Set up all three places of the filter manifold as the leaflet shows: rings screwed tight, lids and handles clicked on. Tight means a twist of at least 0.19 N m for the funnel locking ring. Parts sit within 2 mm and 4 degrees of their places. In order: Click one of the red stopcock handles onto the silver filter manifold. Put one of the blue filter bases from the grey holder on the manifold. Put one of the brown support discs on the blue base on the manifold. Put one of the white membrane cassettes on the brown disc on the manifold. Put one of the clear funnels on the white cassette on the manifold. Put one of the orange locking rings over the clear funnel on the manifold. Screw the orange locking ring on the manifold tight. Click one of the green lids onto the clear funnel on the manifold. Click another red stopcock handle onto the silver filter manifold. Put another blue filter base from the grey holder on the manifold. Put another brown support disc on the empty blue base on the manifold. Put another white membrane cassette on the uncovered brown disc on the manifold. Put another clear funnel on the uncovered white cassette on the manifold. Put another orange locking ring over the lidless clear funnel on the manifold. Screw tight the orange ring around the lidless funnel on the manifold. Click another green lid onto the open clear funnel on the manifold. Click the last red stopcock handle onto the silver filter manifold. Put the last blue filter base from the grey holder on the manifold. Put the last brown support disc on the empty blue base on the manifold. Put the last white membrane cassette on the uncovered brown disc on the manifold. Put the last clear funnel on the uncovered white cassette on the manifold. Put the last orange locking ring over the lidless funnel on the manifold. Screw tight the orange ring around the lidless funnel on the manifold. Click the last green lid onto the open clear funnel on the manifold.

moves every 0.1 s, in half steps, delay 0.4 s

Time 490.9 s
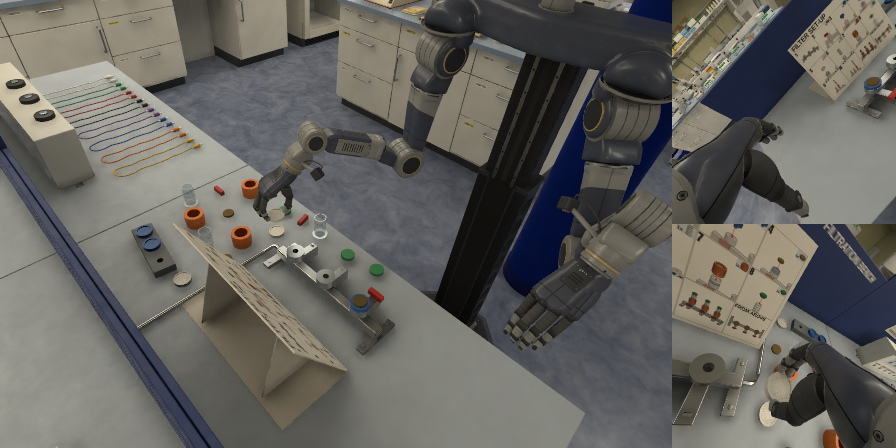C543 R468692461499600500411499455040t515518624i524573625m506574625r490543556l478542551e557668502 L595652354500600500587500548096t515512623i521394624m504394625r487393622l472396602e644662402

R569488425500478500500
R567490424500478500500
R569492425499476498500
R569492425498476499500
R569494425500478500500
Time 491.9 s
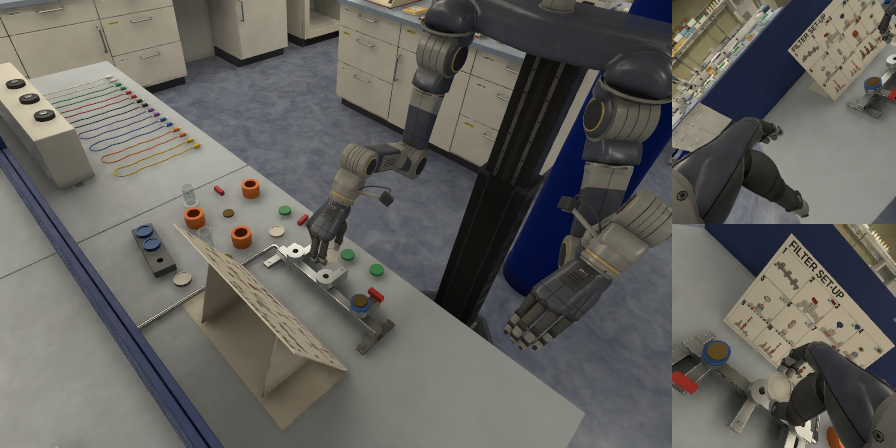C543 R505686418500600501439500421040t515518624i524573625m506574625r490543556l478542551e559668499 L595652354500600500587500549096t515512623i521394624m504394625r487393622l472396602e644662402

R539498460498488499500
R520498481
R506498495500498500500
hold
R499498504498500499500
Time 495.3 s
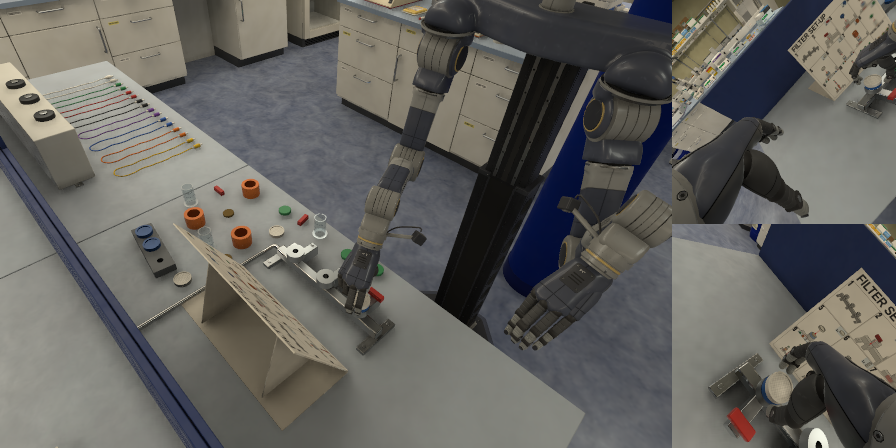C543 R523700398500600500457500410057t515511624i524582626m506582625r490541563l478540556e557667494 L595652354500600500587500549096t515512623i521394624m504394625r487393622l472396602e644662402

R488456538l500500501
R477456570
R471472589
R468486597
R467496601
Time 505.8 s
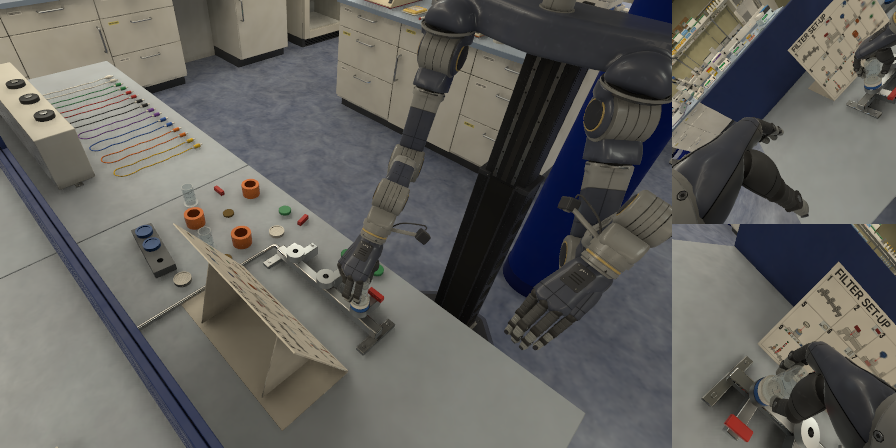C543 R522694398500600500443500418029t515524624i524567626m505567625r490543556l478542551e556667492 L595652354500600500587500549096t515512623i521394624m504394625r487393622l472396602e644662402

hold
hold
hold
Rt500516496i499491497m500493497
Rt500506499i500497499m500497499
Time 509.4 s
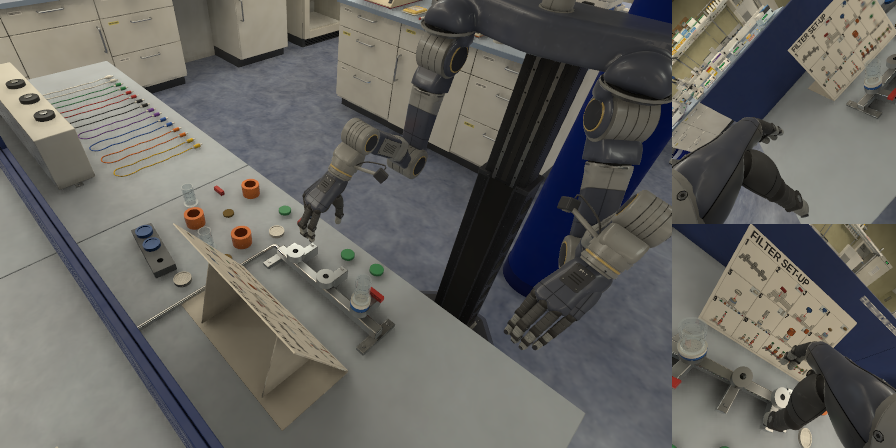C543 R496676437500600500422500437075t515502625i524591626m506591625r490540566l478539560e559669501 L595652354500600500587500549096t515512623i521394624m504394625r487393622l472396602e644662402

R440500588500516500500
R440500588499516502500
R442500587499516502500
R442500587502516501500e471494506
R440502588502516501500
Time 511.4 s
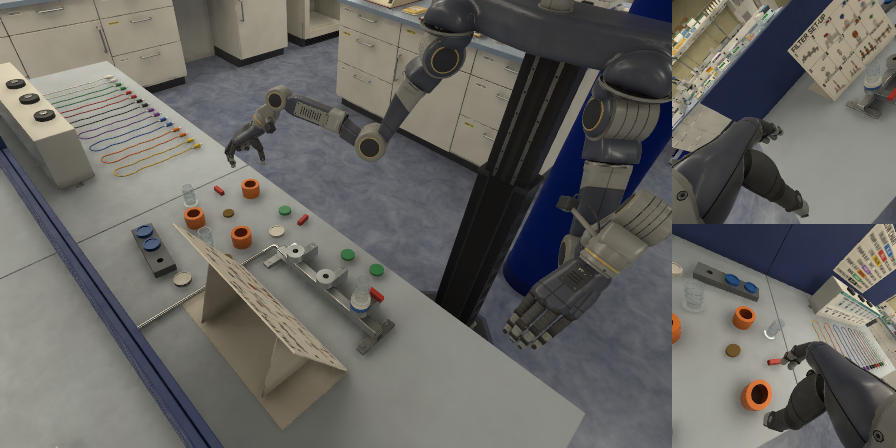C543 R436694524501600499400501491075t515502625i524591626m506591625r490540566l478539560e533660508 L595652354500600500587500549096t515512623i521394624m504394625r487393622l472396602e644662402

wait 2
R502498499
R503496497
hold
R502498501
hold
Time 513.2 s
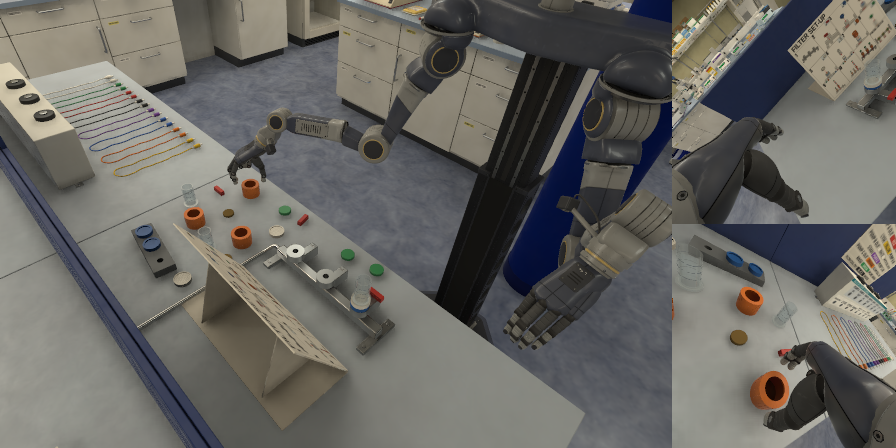C543 R436711524501600500400501492075t515502625i524591626m506591625r490540566l478539560e536662508 L595652354500600500587500549096t515512623i521394624m504394625r487393622l472396602e644662402

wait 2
Rt500508500i500494500m500492500
Rt500511500i500490500m500488500
Rt500511500i500491500m500488500
Rt500510500i500490500m500489500
Rt500500499i500494500m500499500
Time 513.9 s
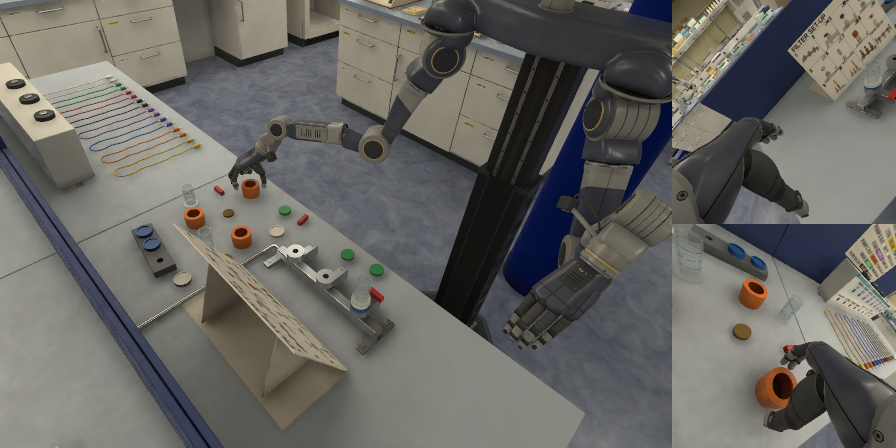C543 R436716524500600500400500492075t515502625i524591626m506591625r490540566l478539560e536662508 L595652354500600500587500549096t515512623i521394624m504394625r487393622l472396602e644662402

Rt500504500i500500499m500498499r500500499l500500499
Rt500511499i499500499m500496498r500500497l501500497
Rt501515499i499498499m500494498
Ri499496500r500500497l501501497
Rt501514498i500492499m500490498r500500497l501501497
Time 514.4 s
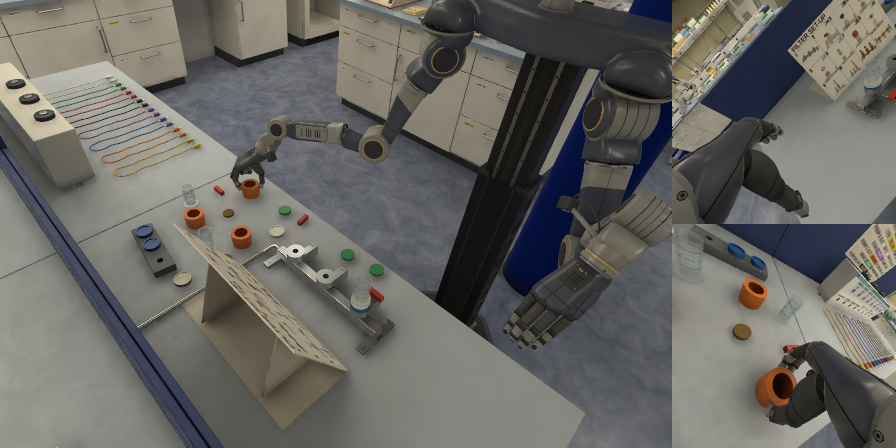C543 R436716524500600500400500492054t515510624i524579626m506579626r490540566l478539560e536662508 L595652354500600500587500549096t515512623i521394624m504394625r487393622l472396602e644662402

Rt500514498
Rr500500497l500500498
Ri499494500l500500498
Rt501515498r500501497l500500498
hold
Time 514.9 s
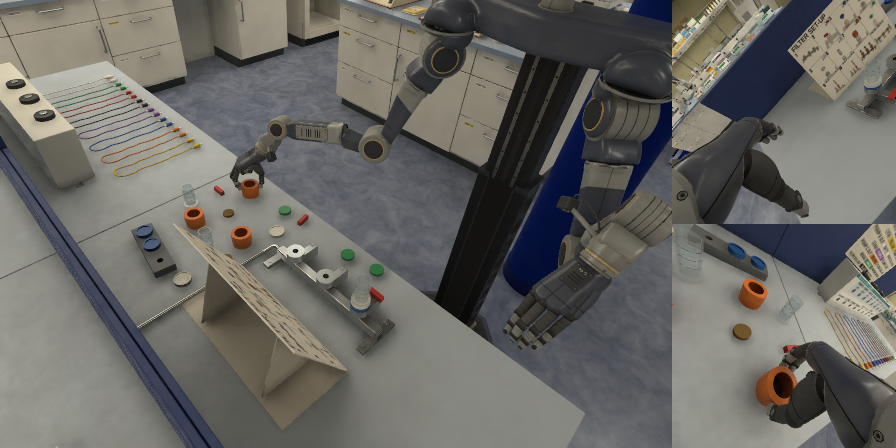C543 R436716524500600500400500492052t515513624i524580625m507580625r490540561l479540555e536662508 L595652354500600500587500548096t515512623i521394624m504394625r487393622l472396602e644662402

Rr500501498l500501498
R502488499499498502500
R505468497499494502500
R509444490500488500500r500501499l500501499
R516420482500478500500
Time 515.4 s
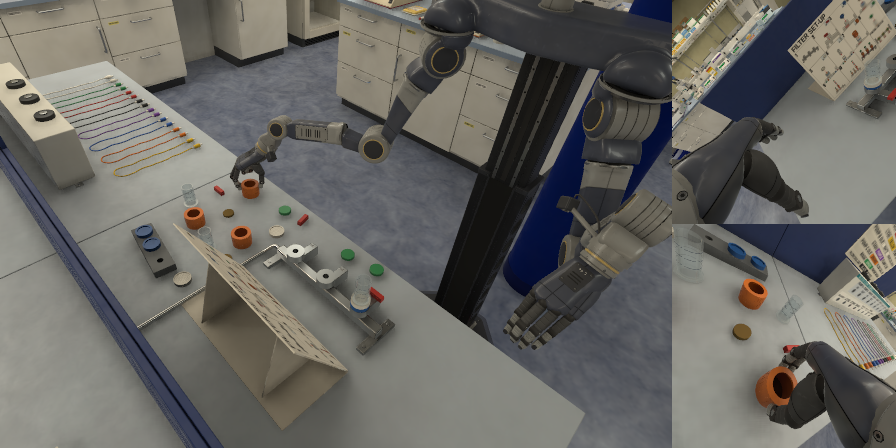C543 R436716524500600500400500492052t515513624i524579625m507579625r490541558l479540552e536662508 L595652354500600500587500549096t515512623i521394624m504394625r487393622l472396602e644662402

R527412466500470500500
R535416452501468498500r499501499
R543428440499468498500
R550438432498470499500
R554446426500470500500
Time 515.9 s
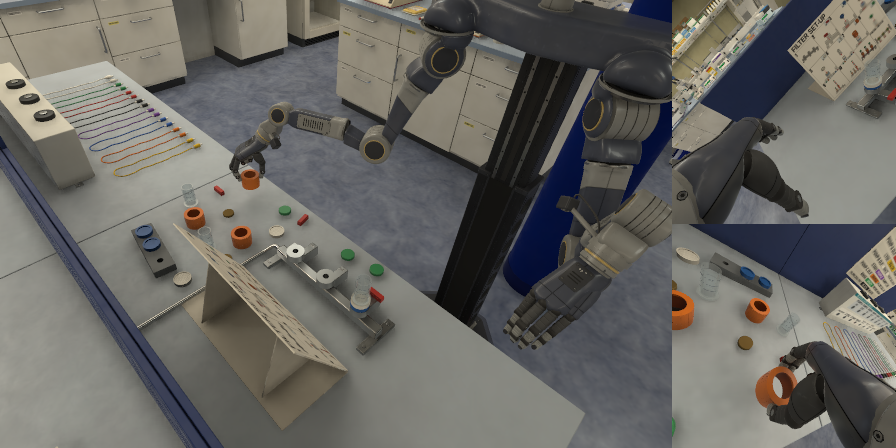C543 R438702520499600500402499479052t515513624i524579625m507579625r490542556l478542551e537662508 L595652354500600500587500549096t515512623i521394624m504394625r487393622l472396602e644662402

R557454423501468498500
R557460421499468498500
R560466420499468498500
R560472418499468498500
R559476417498470499500
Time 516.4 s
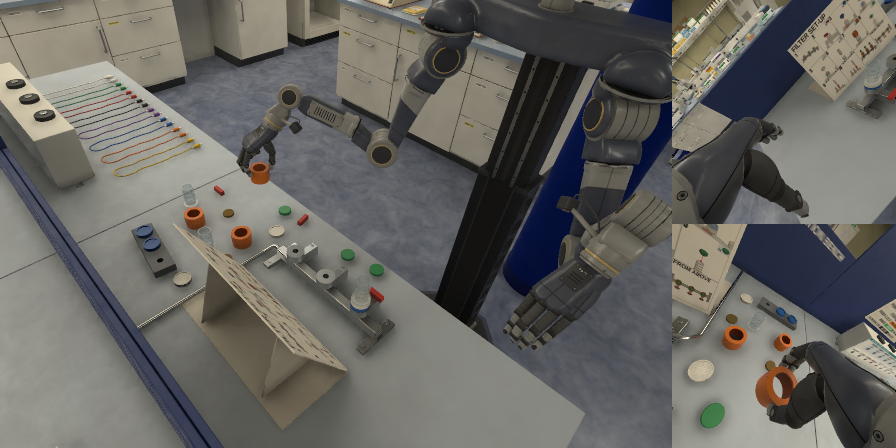C543 R452683500499600501414500449052t515513624i524579625m507579625r490542555l478542550e542664506 L595652354500600500587500549096t515512623i521394624m504394625r487393622l472396602e644662402

R559478417498470499500
R561478416501468498500
R561482416501468498500
R560484418498470499500
R560486418498470499500
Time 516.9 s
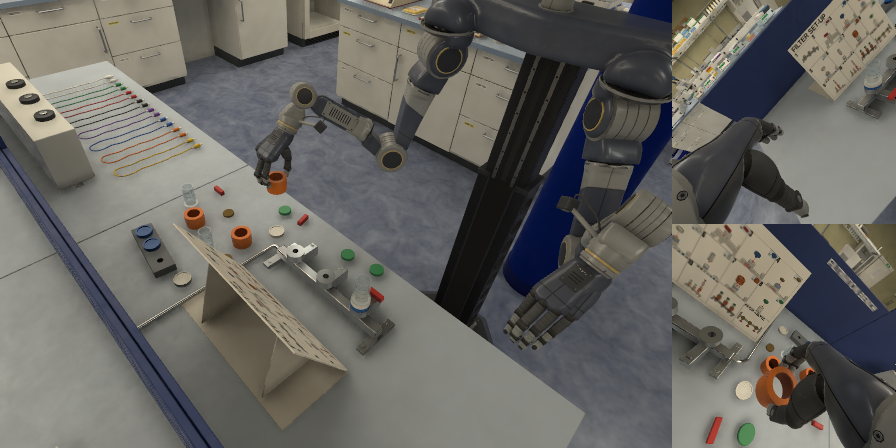C543 R466676480499600500430500428052t515513624i524579625m507579625r490542555l478542550e547666504 L595652354500600500587500549096t515512623i521394624m504394625r487393622l472396602e644662402

R560486418500470500500
R559488417500470500500
R559490416498470499500
R561492416498468499500
R560492418498468499500
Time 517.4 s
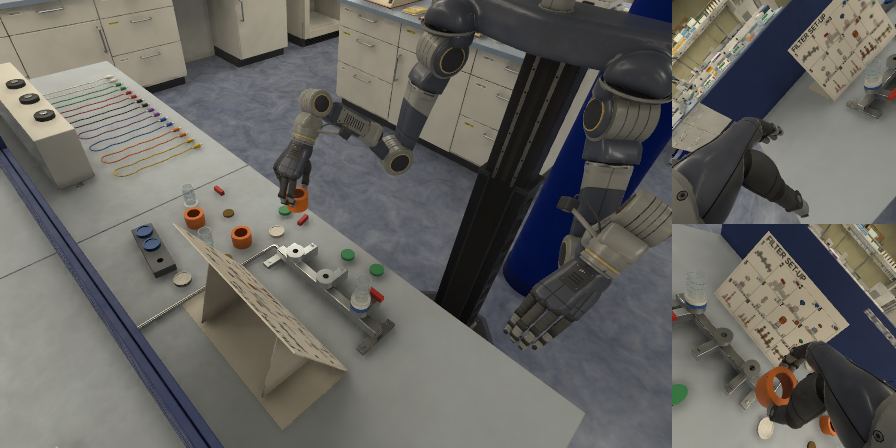C543 R483672456500600501455500411052t515513624i524579625m507579625r490543555l478542550e549666502 L595652354500600500587500549096t515512623i521394624m504394625r487393622l472396602e644662402

R560492418501470498500
R560492418500470500500
R560496418498470499500
R559496417498470499500
R559496416498470499500
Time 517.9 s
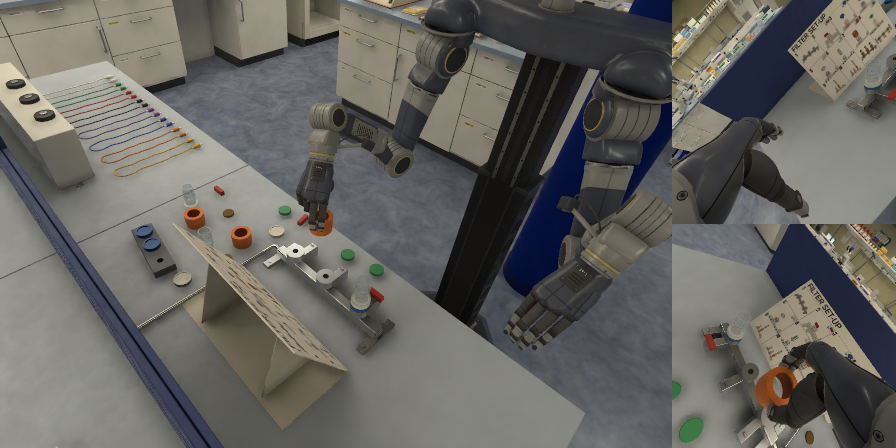C543 R499669432500600500483500401052t515513624i524579625m507579625r490542555l478542550e548665497 L595652354500600500587500549096t515512623i521394624m504394625r487393622l472396602e644662402

R560496418498470499500
R553496428498474499500
R542498446499480502500
R527498466498486499500
R512498489498494499500t500515498r500501500
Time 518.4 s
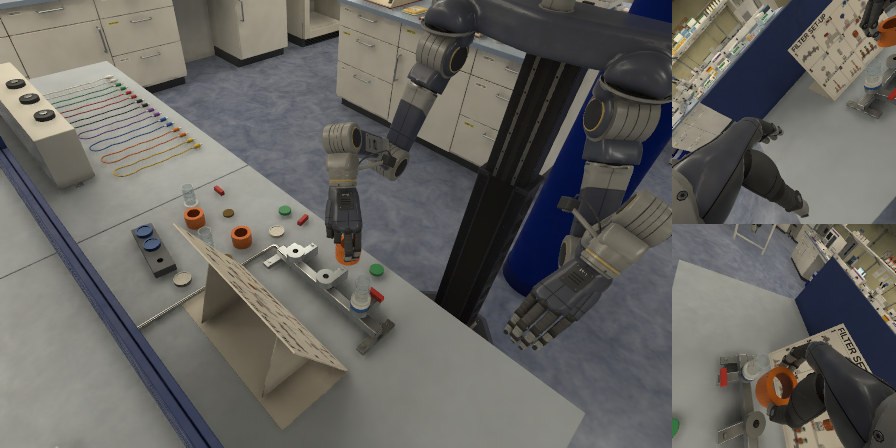C543 R516668408500600501512501401052t515513624i524579625m507579625r490543555l478542550e543662488 L595652354500600500587500549096t515512623i521394624m504394625r487393622l472396602e644662402

hold
hold
hold
hold
hold
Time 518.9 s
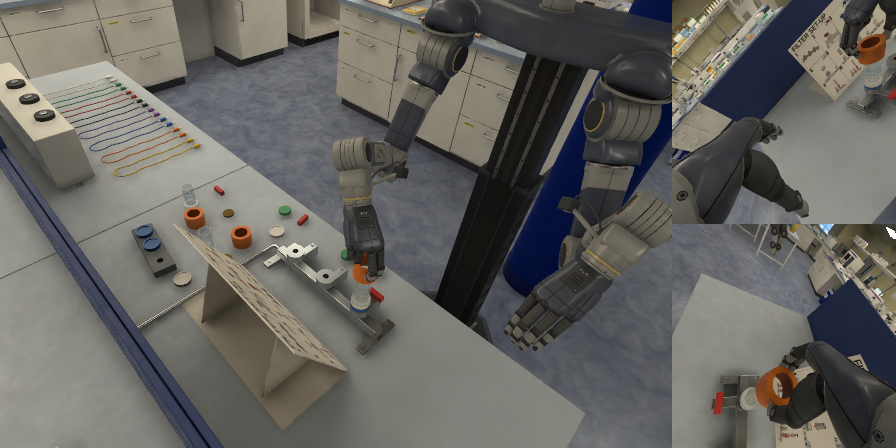C543 R524668397500600500526500403052t515513624i524579625m507579625r490543556l478542550e541658481 L595653354500600500587500548096t515512623i521394624m504394625r487393622l472396602e644662402

R499500504
hold
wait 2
R501502504
R498510506
R499530504506500502500
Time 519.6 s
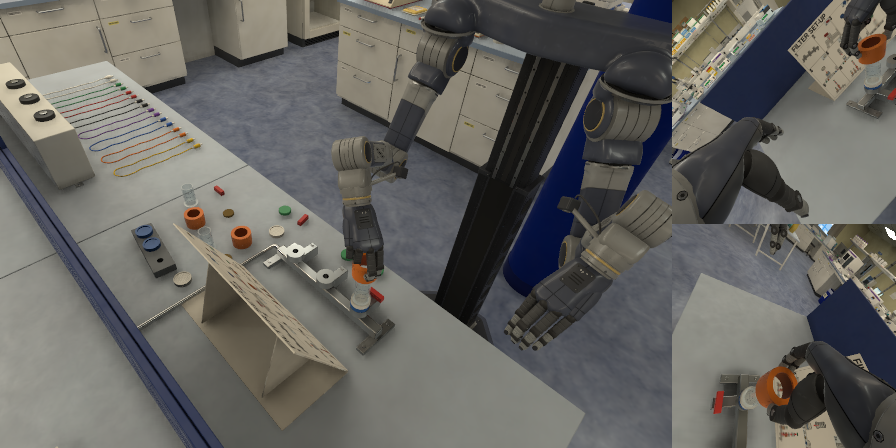C543 R523668398500600500525500403052t515513624i524579625m507579625r490543556l478542550e541658481 L595652354500600500587500549096t515512623i521394624m504394625r487393622l472396602e644662402

R502548501511500503500
R503552497517500505500
R503546497519500506500
R503530497513500504500
R502516501
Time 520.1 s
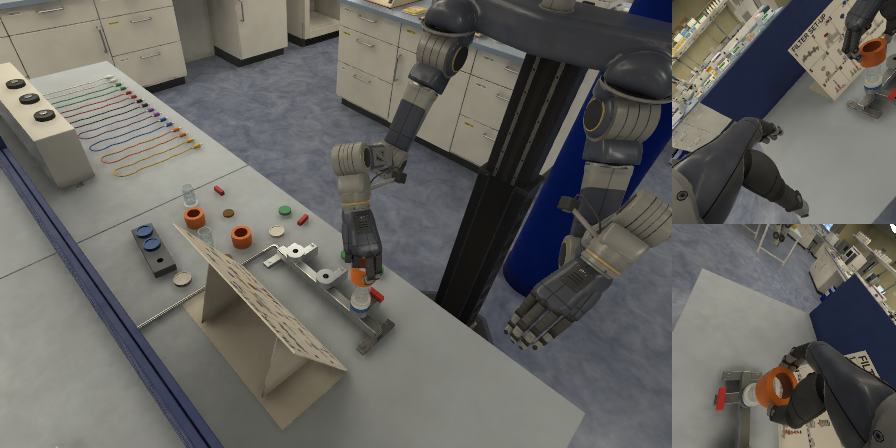C543 R523675398499600504525505403052t515513624i524579625m507579625r490543556l478542550e542659482 L595652354500600500587500549096t515512623i521394624m504394625r487393622l472396602e644662402

R501506502
R501504504
R498502506
R498500508
R500498508
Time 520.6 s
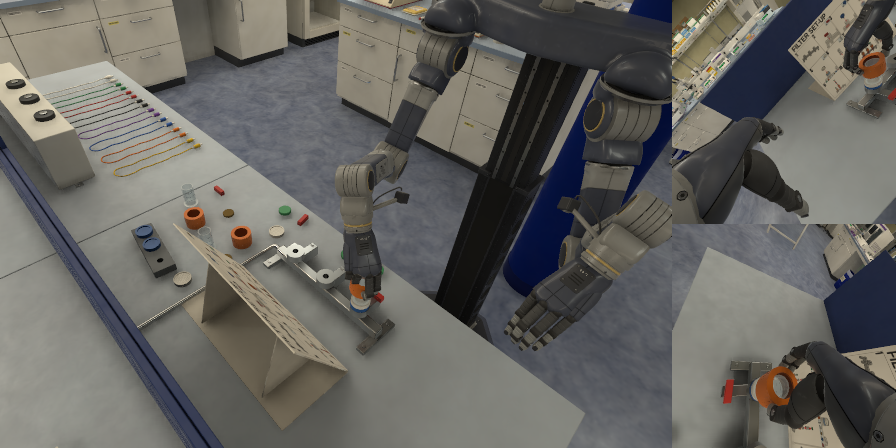C543 R523683397496599515525515404052t515513624i524579625m507579625r490543556l478542550e542658480 L595653354500600500587500549096t515512623i521394624m504394625r487393622l472396602e644662402

R500500506
R500502506
R501502504
R501504502
R499506502
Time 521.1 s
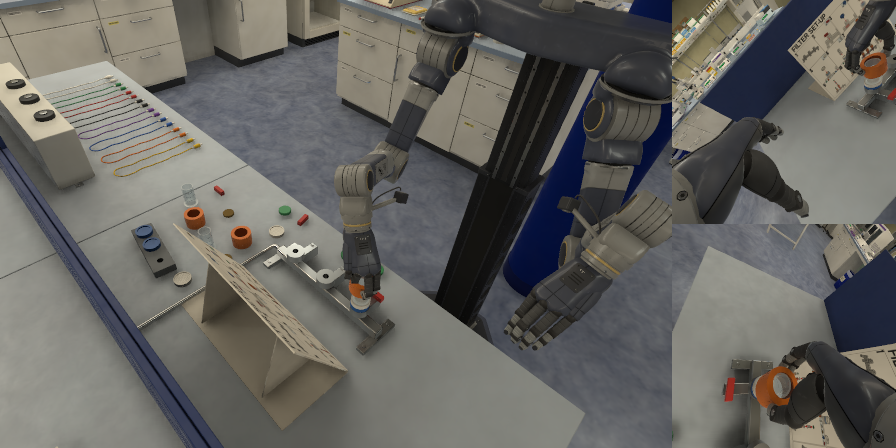C543 R523683398496599514525515404052t515513624i524579625m507579625r490543556l478542550e542659481 L595652354500600500587500549096t515512623i521394624m504394625r487393622l472396602e644662402

R500508500
R501506498
R502502501
hold
hold
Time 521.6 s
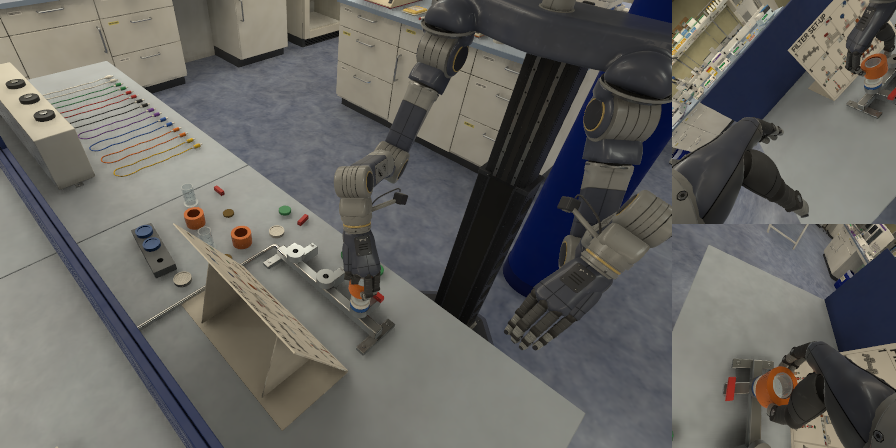C543 R523684399496599514525515404052t515513624i524579625m507579625r490543556l478542550e542659481 L595652354500600500587500549096t515512623i521394624m504394625r487393622l472396602e644662402

hold
R501506504490500497500
R501512504483500495500
R500516506481500494500
R498518506483500495500
R499522504490500497500
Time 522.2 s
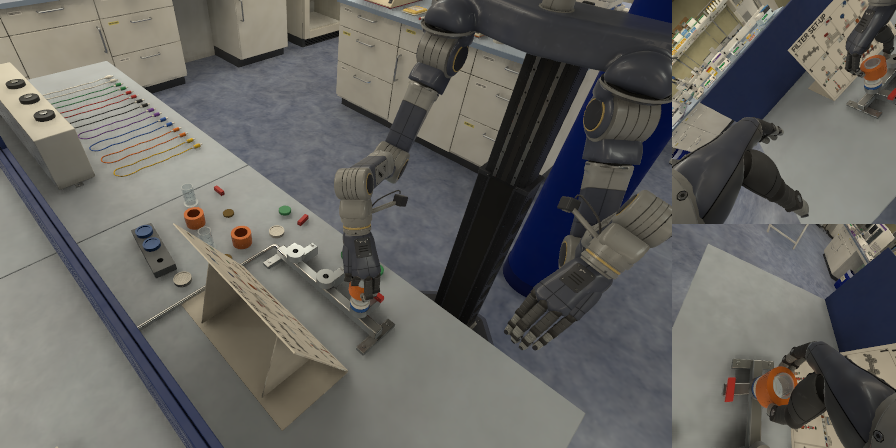C543 R523685398496599513525514404052t515513624i524579625m507579625r490543556l478542550e542659481 L595652354500600500587500549096t515512623i521394624m504394625r487393622l472396602e644662402

R501526502
R501528502
R501528502
R501522502
R501514502
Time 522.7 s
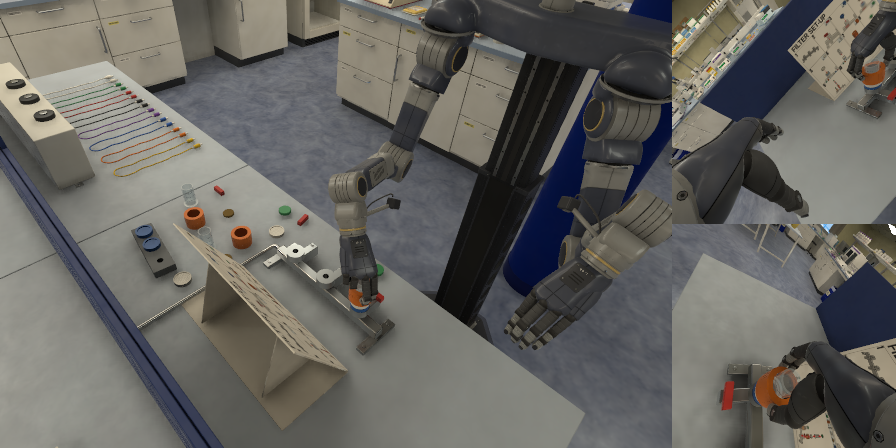C543 R523692398500600500525500403052t515513624i524579625m507579625r490543556l478542550e547663488 L595652354500600500587500549096t515512623i521394624m504394625r487393622l472396602e644662402

R501508502
R500506500
hold
R501500502
hold
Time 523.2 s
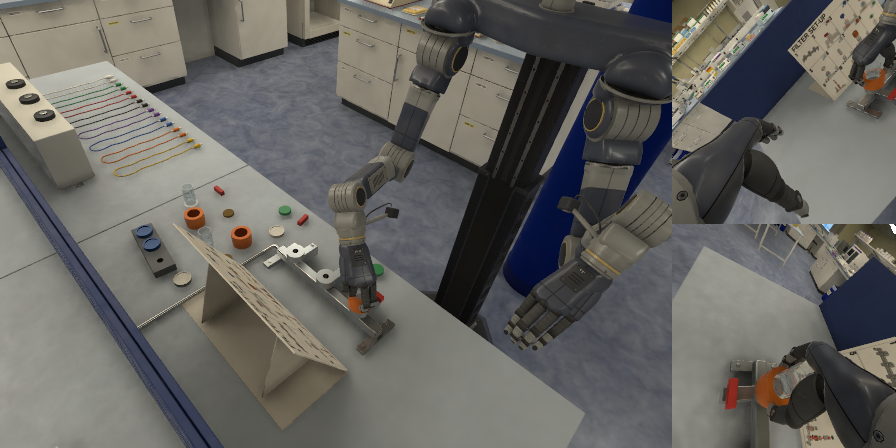C543 R523697398500600501526500403052t515513624i524579625m507579625r490543556l478542550e548664489 L595652354500600500587500548096t515512623i521394624m504394625r487393622l472396602e644662402

hold
R499500504500540500500
R499500504500580500500
R501500504499594502500
R499500504499594502500
R499500504499594502500
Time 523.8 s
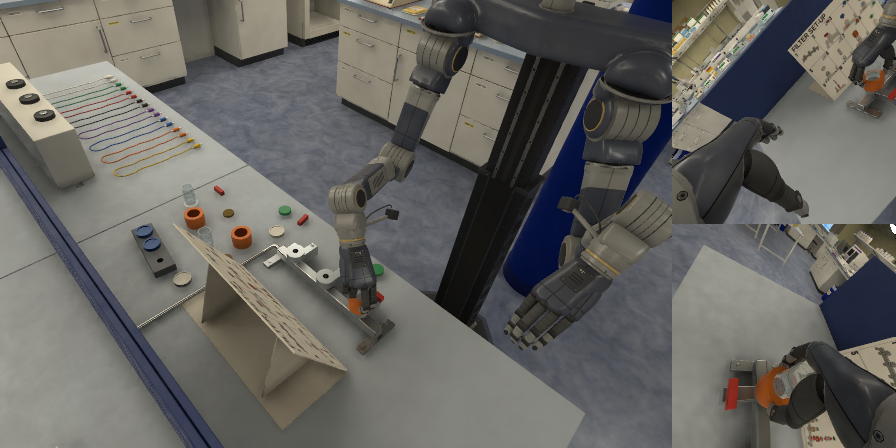C543 R523698398500600501521501402052t515513624i524579625m507579625r490543556l478542550e548664489 L595652354500600500587500549096t515512623i521394624m504394625r487393622l472396602e644662402

R499500504500594500500
R499500504500594500500
R499500504500596500500
R499500504499596502500
R499500504501594502500
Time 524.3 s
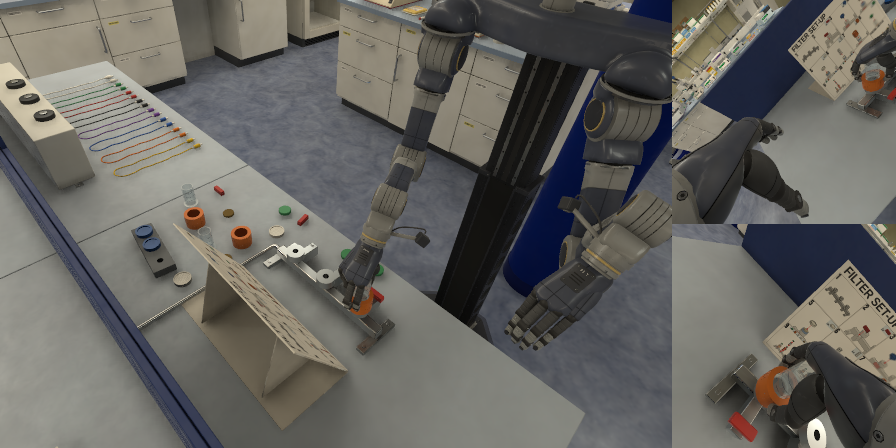C543 R523698398500600500432500427052t515513624i524579626m507580625r490543556l478542550e559667492 L595652354500600500587500549096t515512623i521394624m504394625r487393622l472396602e644662402

R499500504500594500500
R499500504500594500500
R498498506500594500500
R500498506500588500500
R501498504500554500500
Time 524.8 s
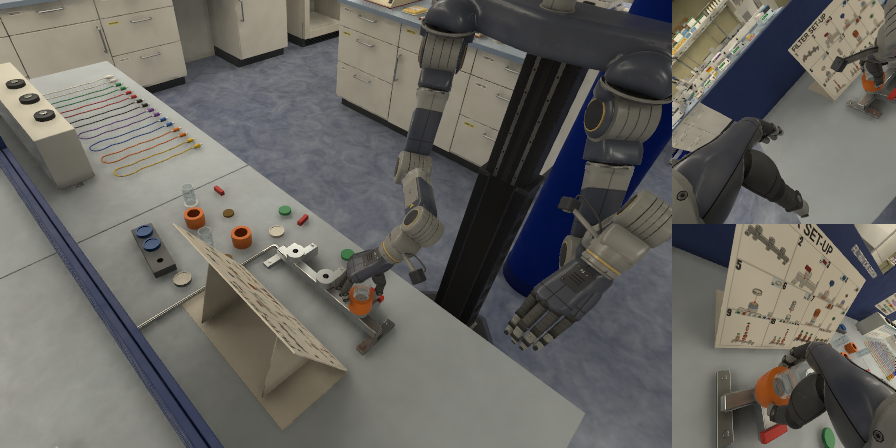C543 R523698398500600500400500499052t515513624i524579626m507579625r490543556l478542550e559662478 L596652354500600500587500549096t515512623i521394624m504394625r487393622l472396602e644662402

R501498504500518500500
hold
hold
Rt501512499i500496500m499493499
Rt500504500i500499500m500498500
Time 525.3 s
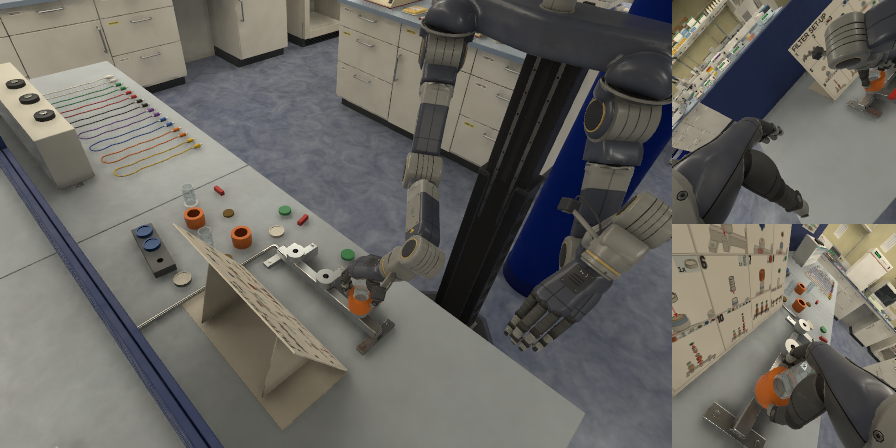C543 R523698398500600500423500563052t515512624i524579626m507579625r490543556l478542550e560650459 L595653354500600500587500548096t515512623i521394624m504394625r487393622l472396602e644662402

Rt500499500i500501500m500501500
Rt500498500i500502500m500502500
Rt499497500i500503500m500503500
Rt499496500i500504500m500504500
Ri500504500m500504500r500498504l500499504
Rt500499500l500499503
R499498502500494500500t500501500i499502500r500498507l501498505
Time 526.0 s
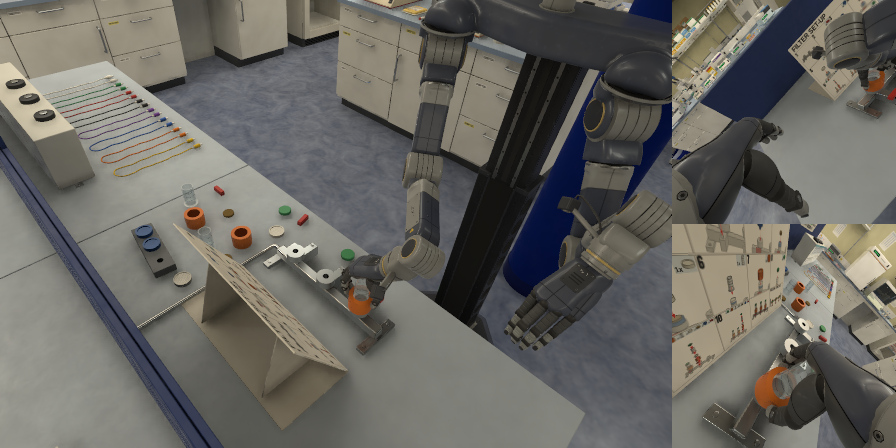C543 R523698398500600500423500563056t515510624i524581626m507581625r490543556l478542550e560650458 L595652354500600500587500549096t515512623i521394624m504394625r487393622l472396602e644662402

R499500502500458500500r500500504l501499502
R499500504500420500500r500500504l500500502
R501498504500404500500l500500502
R499498504498402499500r500500502
R499500502498400499500r500500502
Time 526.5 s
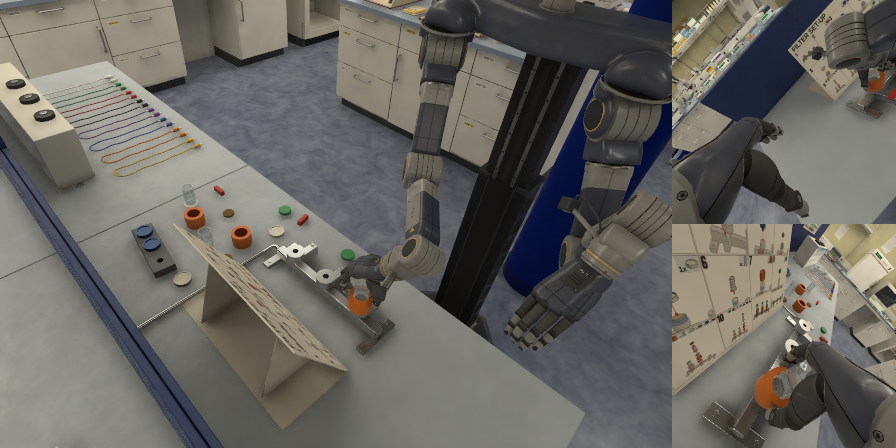C543 R523698398500600500415500552063t515508624i524586626m507585625r490541562l478540556e560652462 L595653354500600500587500549096t515512623i521394624m504394625r487393622l472396602e644662402

R501500502500400500500l501500502
R502500501500402500500r500499501
R502500501500402500500
R499498502500402500500
R499498504498404499500
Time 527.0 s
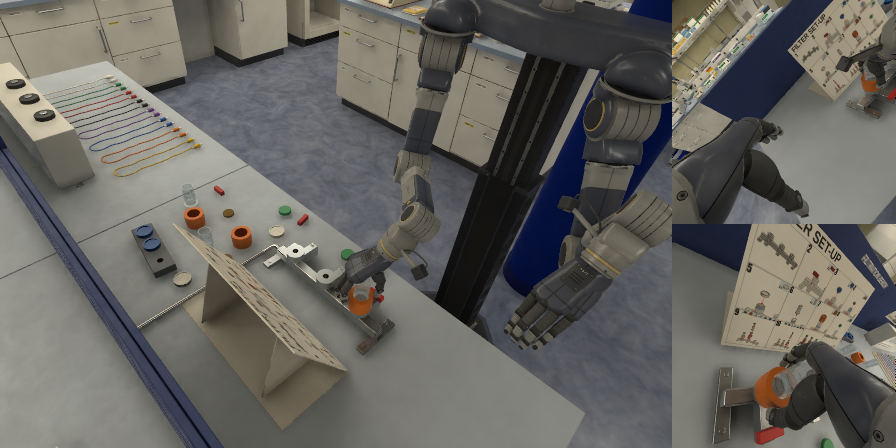C543 R523698398500600500408500462063t515508624i523586626m507585625r490541566l478539558e559665485 L595652354500600500587500548096t515512623i521394624m504394625r487393622l472396602e644662402

R499500502499406498500
R499500502499406498500
R499498502499404498500
R499500502501402498500
R501500502501400498500
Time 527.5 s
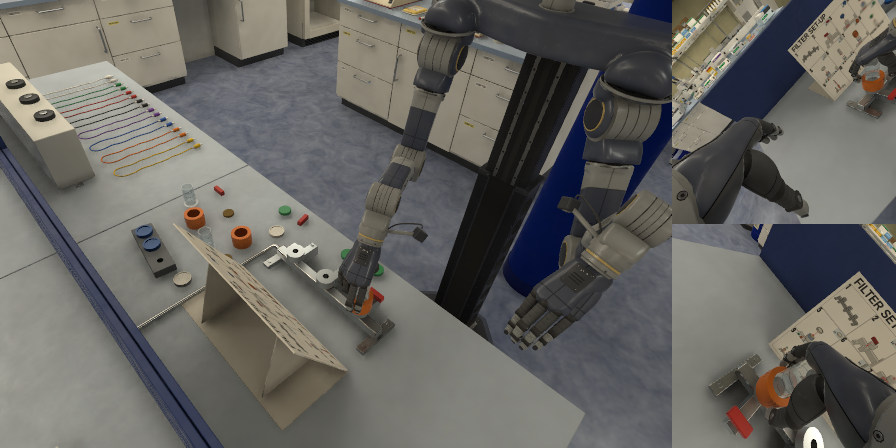C543 R523698398499600501475501403063t515508624i523586626m507585625r490540566l479539559e556667493 L595652354500600500587500549096t515512623i521394624m504394625r487393622l472396602e644662402

R501498502501400498500
R501496502501400498500
R501496504499404498500
R501496504499436498500
R501496502500474500500
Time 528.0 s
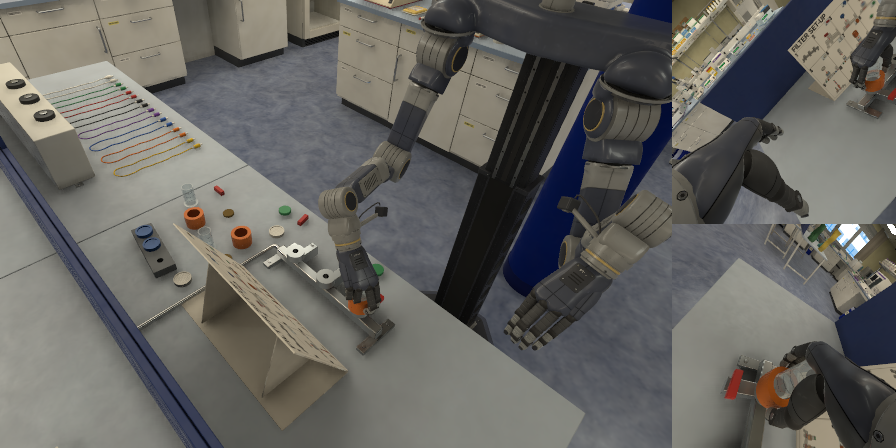C543 R523698398499600500555501416063t515508624i523586626m507585625r490540566l479539559e545661486 L595652354500600500587500549096t515512623i521394624m504394625r487393622l472396602e644662402

hold
R501498504
hold
hold
R499500502
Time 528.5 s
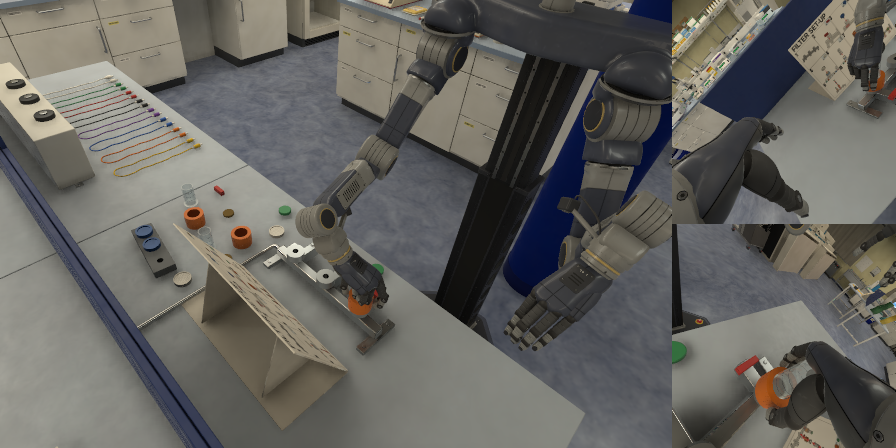C543 R523698398500600500592500461063t515508624i523586626m507585625r490540566l479539559e533649472 L595653354500600500587500548096t515512623i521394624m504394625r487393622l472396602e644662402

hold
Rt500507500i500495500m500493500
Rt500513500i500489500m500488500
Ri500489500
Rt501501500i500502499m500499499
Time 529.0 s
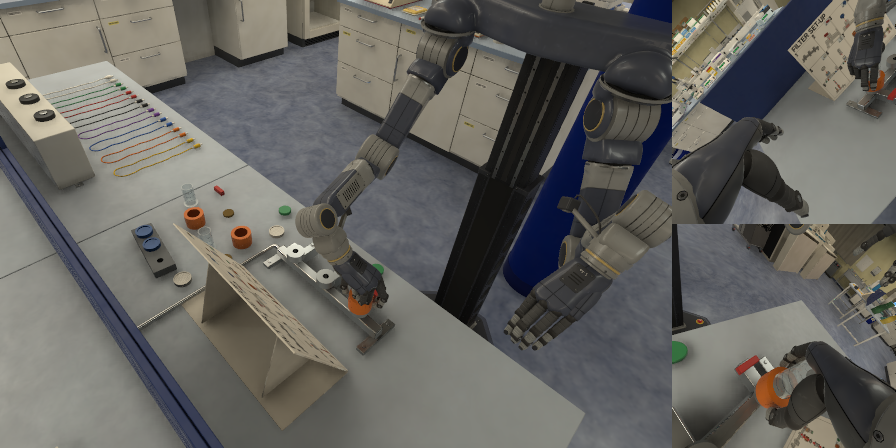C543 R523698398500600500592500460063t515508624i523586626m507585625r490540566l479539559e533649472 L595653354500600500587500549096t515512623i521394624m504394625r487393622l472396602e644662402

Rt501508499i500501499m500497498r500500498l500500499
Rt501514498i500497499m499494498r500500497l500500497
Rt501515499i500495500r500500497
Rt501515498i499493499m500490498r500500497l501501498
R503498503500516500500r500500497l501501498
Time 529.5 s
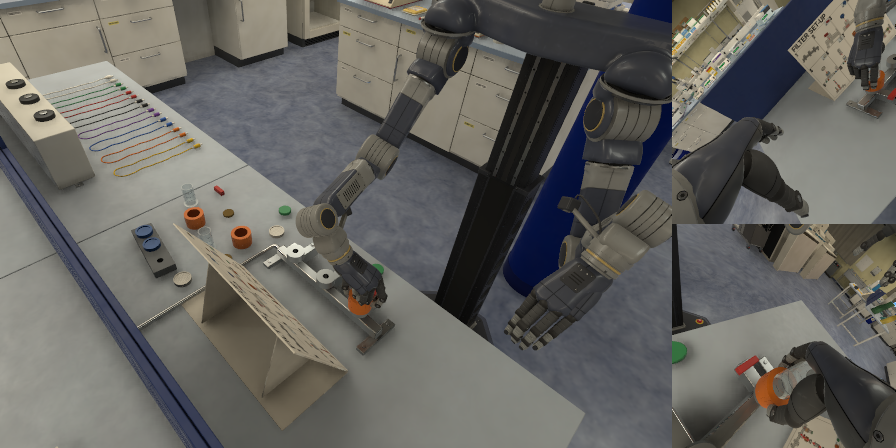C543 R523698398500600500592500460054t515512625i524581625m507580626r490540566l479539559e533649472 L595652354500600500587500549096t515512623i521394624m504394625r487393622l472396602e644662402

R501500502500554500500r500500497l501501498
R501500502500586500500t502516498i500494500r500500497l500500498e541556565
R501498502500598500500
R499500502498600499500r500501497l500500498
R499500502499600502500
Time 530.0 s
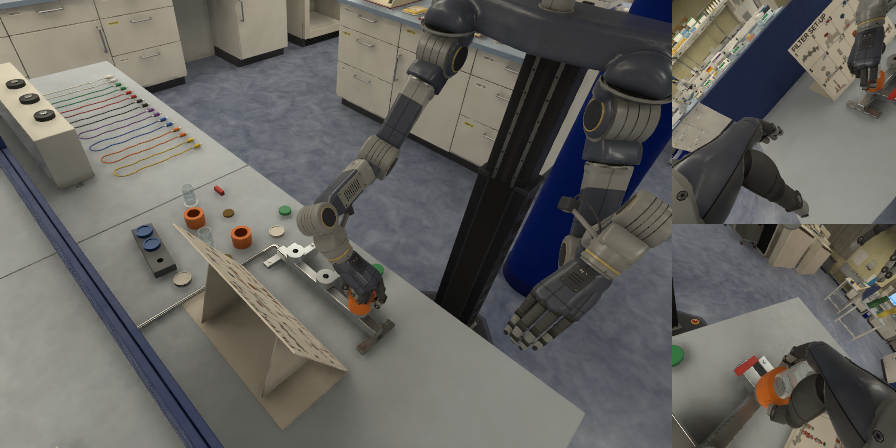C543 R523698398500600500583500444051t514513624i524579625m506580625r490540561l479541555e535653477 L595653354500600500587500548096t515512623i521394624m504394625r487393622l472396602e644662402

R501500502499600502500
R499500502500598500500r500501499l500501499
R499500502500596500500
R499500502499596502500
R499500502501596502500i498494499r499501499
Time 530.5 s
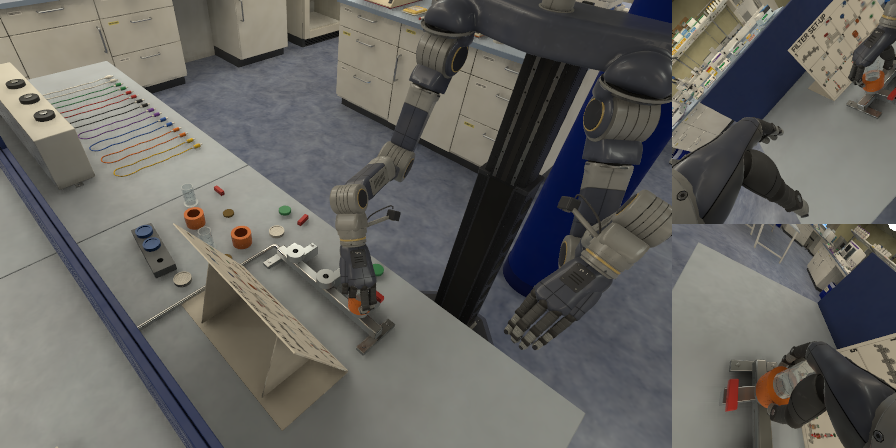C543 R523698398500600500504500400051t514514624i524579625m507580625r490541557l479541552e551665492 L595652354500600500587500549096t515512623i521394624m504394625r487393622l472396602e644662402

R499500504501596502500
R499500504499598502500
R499500504500600500500
R499500504500602500500
R499498504500600500500
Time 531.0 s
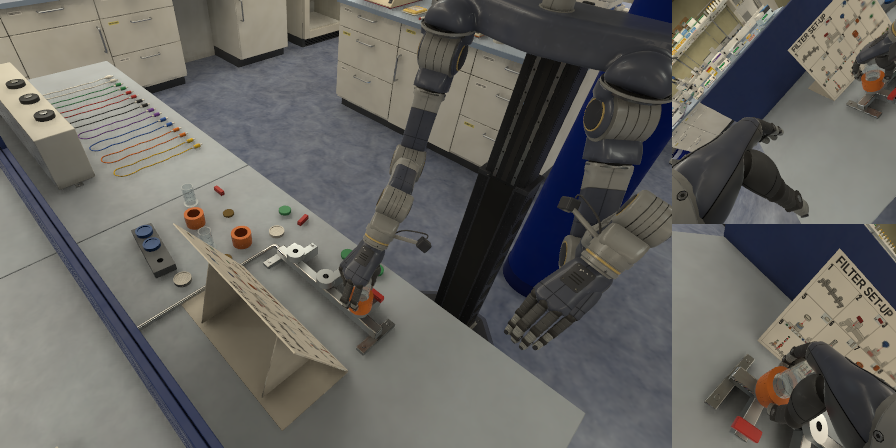C543 R523698398500600500423500436051t515514624i524580625m507580625r490542556l478542551e558666490 L595652354500600500587500549096t515512623i521394624m504394625r487393622l472396602e644662402

R499498504500600500500
R499498504502600501500
R499498504502590501500
R499498504500552500500
R500498506500516500500
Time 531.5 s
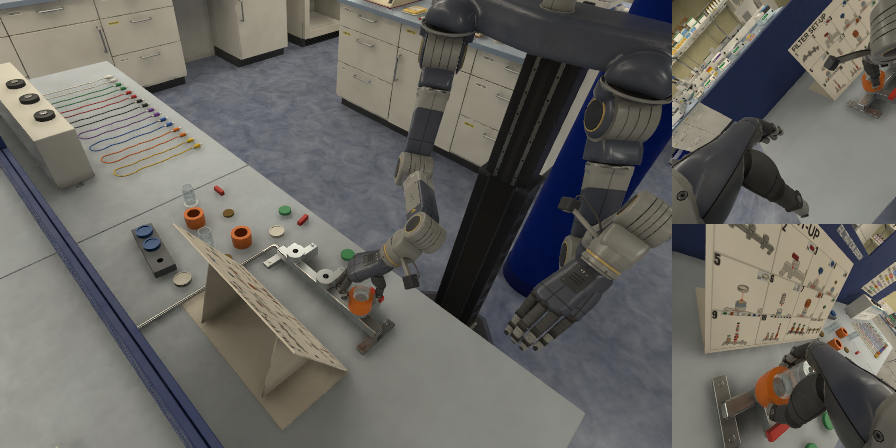C543 R523698398500600500403500526051t516513624i523579625m507579625r489542556l478542551e559658469 L595653354500600500587500549096t515512623i521394624m504394625r487393622l472396602e644662402

hold
Rt500516498m500492499r500501499
R499498504500500500500t499511499i500496500m500495499r500501500
Rt500503500i500499500m500498500r501500500
Rt500499500i500501500m500501500r500499500
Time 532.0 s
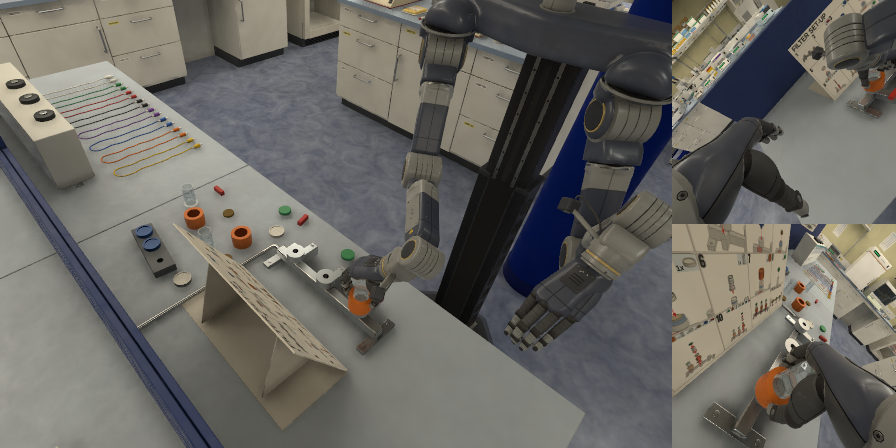C543 R523698398500600500423500563051t516513624i523579625m506579625r489542556l478542551e559650458 L595653354500600500587500548096t515512623i521394624m504394625r487393622l472396602e644662402

Rt500498500i500502500m500502500
Rt500497500i500504500m500504500
Rt500497500i500504500m500504500
Rt500497500
Rt500499500m500502500r500499502l500499501
R501498502500490500500i500501500r500499504l500500503
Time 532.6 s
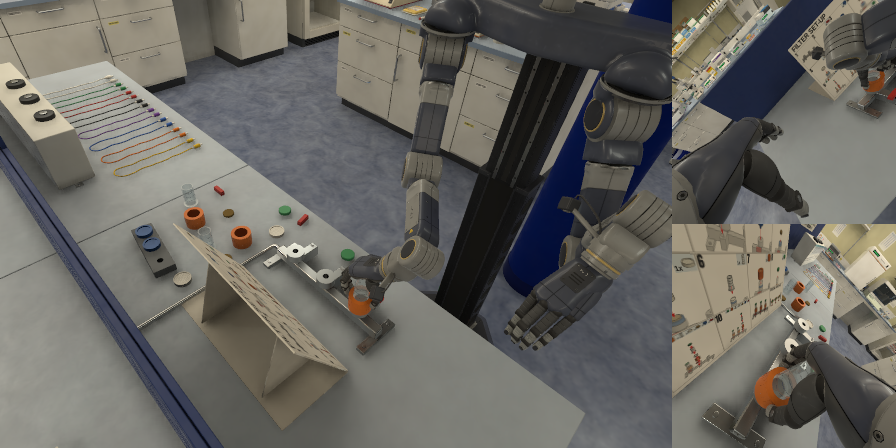C543 R523698398500600501423500563055t516510624i524581625m507581626r490542556l478542551e559649458 L595652354500600500587500548096t515512623i521394624m504394625r487393622l472396602e644662402

R499500502498454499500l500499504
R499500504498418499500t499500500r500500506l500499502
R499498504500404500500l501498504
R501498504500402500500r500500504
R501500502500400500500t500501500l501499504
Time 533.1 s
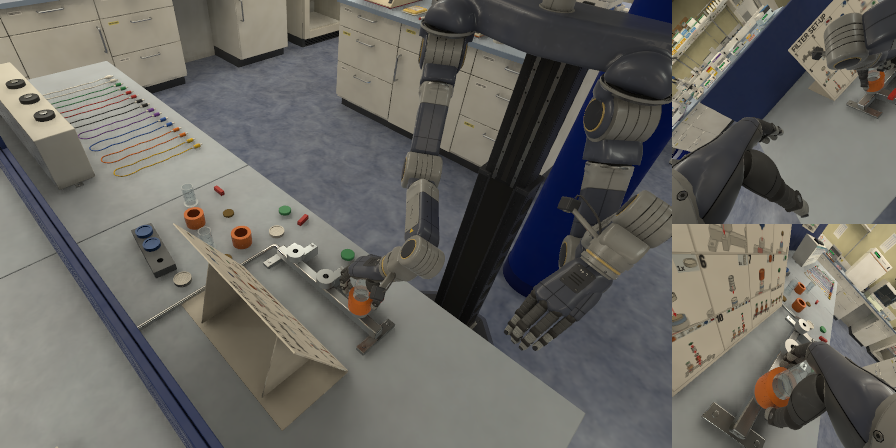C543 R523698398500600501421500561062t516507624i524584625m507585626r490541558l478541553e559650459 L595653354500600500587500548096t515512623i521394624m504394625r487393622l472396602e644662402

R502500501498400499500r500500502l500500502
R501500502498402499500l500500501
R501500502500402500500
R499498502500402500500
R499498502498404499500
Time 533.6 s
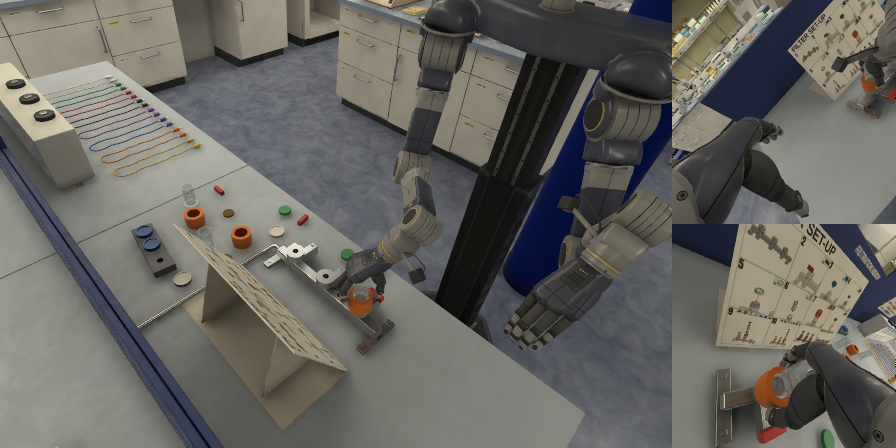C543 R523698398500600501402500478063t515508624i524585625m507585626r490540565l479539558e558663481 L595652354500600500587500548096t515512623i521394624m504394625r487393622l472396602e644662402

R499500502498406499500
R499500502499406498500
R499498502499404498500
R499498502501402498500
R501500502501400498500
